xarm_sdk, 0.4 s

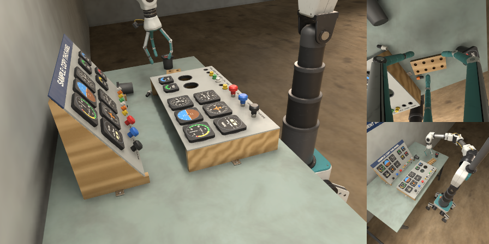R 600 -350 917, -7 -3 -100, -78 -63 7, 86, tips 0 -49 199, 43 24 199, -42 25 200. Base. Camera 733 1030 1392, -14 -84 -53, -97 21 -8
arm.set_servo_cartesian([599.8, -349.7, 917.0, 175.7, 0.9, -51.2])
arm.set_gripper_position(417)
arm.move_thumb(0.0, -49.5, 199.3)
arm.move_index(42.8, 24.5, 199.2)
arm.move_middle(-42.3, 24.6, 199.5)
base.move(0.0, 0.0, 0.0)

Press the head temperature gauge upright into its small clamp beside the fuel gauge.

arm.set_servo_cartesian([568.3, -421.1, 906.2, 177.9, 0.8, -42.9])
arm.set_gripper_position(419)
arm.move_thumb(0.0, -49.7, 199.3)
arm.move_index(43.1, 24.7, 199.2)
arm.move_middle(-42.6, 24.8, 199.5)
base.move(0.0, 0.1, 0.0)
